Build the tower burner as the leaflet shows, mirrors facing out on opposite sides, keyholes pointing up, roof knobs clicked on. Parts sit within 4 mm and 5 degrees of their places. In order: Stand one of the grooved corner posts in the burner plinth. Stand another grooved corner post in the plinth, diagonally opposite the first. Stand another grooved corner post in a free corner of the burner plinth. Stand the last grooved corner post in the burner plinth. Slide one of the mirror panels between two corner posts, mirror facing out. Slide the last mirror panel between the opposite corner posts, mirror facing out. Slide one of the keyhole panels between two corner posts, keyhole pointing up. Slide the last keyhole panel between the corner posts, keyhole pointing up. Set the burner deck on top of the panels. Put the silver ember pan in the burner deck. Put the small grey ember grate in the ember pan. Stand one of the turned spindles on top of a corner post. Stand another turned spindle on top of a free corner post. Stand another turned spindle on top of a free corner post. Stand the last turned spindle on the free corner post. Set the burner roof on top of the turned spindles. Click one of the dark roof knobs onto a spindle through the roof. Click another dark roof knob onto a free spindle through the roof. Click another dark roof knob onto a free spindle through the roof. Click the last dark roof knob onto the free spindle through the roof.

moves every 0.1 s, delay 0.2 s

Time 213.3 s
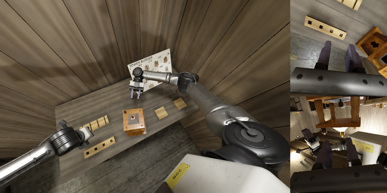C563 R485648316487522403599509489031e563617327 L424644258487598516577500563032e386561193 E460563

R532522524517492504500
R531523524517493504500
R531523524516493504505e516490504
R531522524516492504500
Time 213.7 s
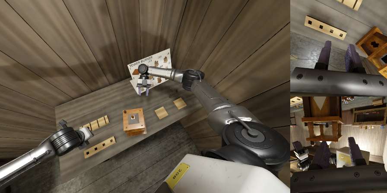C563 R500658328497547412599516506041e569614329 L424644258487598516577500563032e386561193 E460563

R531521525517492504503
R531522524517492504500
R531523524516493504500
R530522525516493504500
